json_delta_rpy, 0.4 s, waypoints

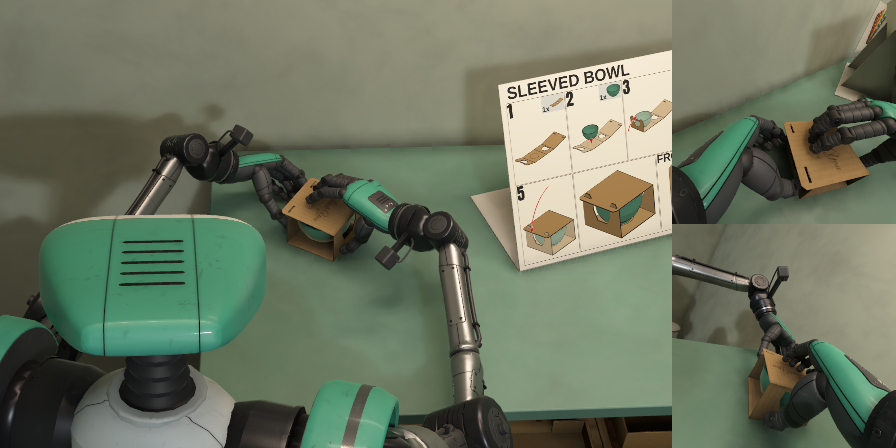R 673 -39 47, 19 62 -76, 44 64 63, 81, tips 14 -1 124, 20 95 126, 4 94 125, -13 91 121, -27 88 109. L 709 30 34, -18 -64 -75, -98 20 6, 59, tips 14 -10 125, 21 -84 125, 4 -84 125, -12 -85 122, -28 -87 109. Base. Camera -505 -328 1176, 71 17 -68, 23 -97 1

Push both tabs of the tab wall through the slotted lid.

{"right": {"position": {"x": 0.0, "y": 1.5, "z": -2.1}, "rotation": {"roll": -0.3, "pitch": 0.2, "yaw": 0.1}, "grip": 0.70, "thumb": {"thumb_x": 0.3, "thumb_y": 4.0, "thumb_z": 1.2}, "index": {"index_x": 0.0, "index_y": -0.2, "index_z": 0.0}, "middle": {"middle_x": -0.1, "middle_y": -0.4, "middle_z": 0.1}, "ring": {"ring_x": 0.0, "ring_y": -0.7, "ring_z": 0.5}, "little": {"little_x": -0.9, "little_y": 3.5, "little_z": -1.6}}, "left": {"position": {"x": -0.1, "y": -2.9, "z": -0.5}, "rotation": {"roll": -0.2, "pitch": 0.1, "yaw": -0.1}, "grip": 0.59, "thumb": {"thumb_x": 7.0, "thumb_y": -2.9, "thumb_z": 0.0}, "index": {"index_x": -0.1, "index_y": -0.7, "index_z": 0.0}, "middle": {"middle_x": 0.0, "middle_y": 0.3, "middle_z": 0.1}, "ring": {"ring_x": 0.0, "ring_y": 0.5, "ring_z": 0.0}, "little": {"little_x": 0.1, "little_y": 0.4, "little_z": -0.1}}, "base": {"forward": 0.1, "left": 0.0, "turn_left": 0.0}}
